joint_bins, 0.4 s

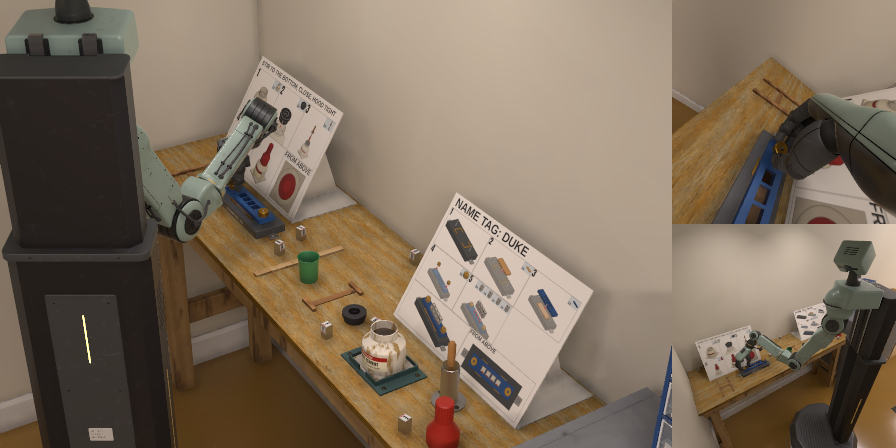R joints 32 24 91 32 -95 -53, 624 -199 58, 0 0 -100, 86 50 0, 19, tips 20 36 148, 31 75 149, 8 74 149, -14 49 78. Torso joints 595. Base. Camera -1758 -463 1366, 86 0 -52, 0 -100 0

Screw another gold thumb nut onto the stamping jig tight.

125 119 142 114 140 159 1 128 134 126 127 124 127 128 124 127 128 128 125 128 128 128 128
